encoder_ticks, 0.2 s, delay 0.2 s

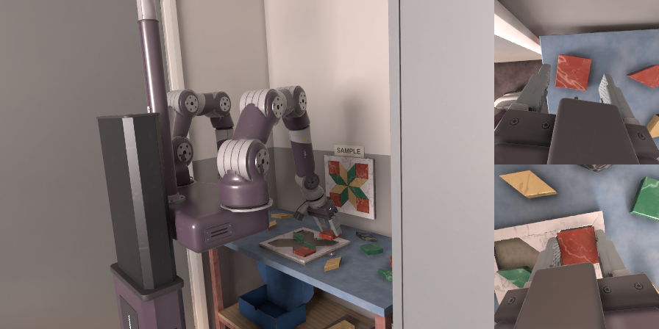R joints -20 40 35 91 40 -14 -22, 505 -64 61, 45 0 -89, 1 -100 1, 53. L joints 14 21 60 100 61 -28 2, 329 351 53, 11 45 -89, 97 -24 0, 72. Torso joints 760. Base. Camera -479 -927 527, 59 79 -16, 79 -61 -8
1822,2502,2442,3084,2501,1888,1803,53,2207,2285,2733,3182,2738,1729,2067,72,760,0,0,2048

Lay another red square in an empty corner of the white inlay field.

1818,2523,2450,3059,2493,1881,1817,43,2220,2299,2741,3165,2729,1727,2075,72,760,0,0,2048
